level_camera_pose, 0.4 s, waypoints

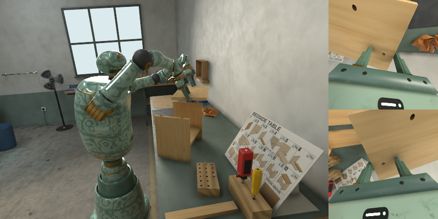R 130 298 1124, 42 90 13, 18 -22 96, 62. L 208 297 1398, 28 90 -32, 35 22 91, 62. Base. Camera 1443, -2 32 95, 100 7 0
R533574531542590513518478596062 L552574600528590468535522591062 B500500500

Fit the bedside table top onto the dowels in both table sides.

R533574533543589517517474595060 L551574597527589463537526589060 B489486492
